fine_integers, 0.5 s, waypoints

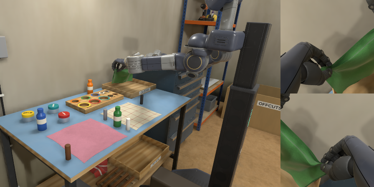R 745 -176 152, 50 -1 -87, 85 21 49, 0, tips 17 41 124, 21 55 126, 3 51 126, -12 47 121, -28 49 110. L 743 7 152, 50 0 -86, -84 21 -49, 3, tips 15 -46 122, 21 -61 125, 4 -67 125, -13 -61 122, -27 -62 110. Base. Camera -238 1110 501, 54 -78 -33, -81 -59 7
74543,-17604,15162,16967,20918,4476,0,1699,4062,12354,2138,5459,12642,349,5129,12555,-1249,4685,12143,-2754,4921,10955,74285,730,15215,-16911,20994,-4571,253,1503,-4642,12233,2115,-6108,12482,392,-6683,12465,-1266,-6069,12166,-2718,-6213,10961,0,0,0

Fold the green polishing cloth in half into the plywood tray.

77754,-17621,14271,16773,20671,4795,0,2082,7710,10262,1910,2995,11392,456,3983,11842,-1248,4673,12136,-2746,4917,10955,77426,744,14268,-16737,20690,-4763,0,1558,-5052,12078,2117,-5695,12435,378,-6739,12478,-1262,-6147,12170,-2712,-6209,10962,4,-2,0
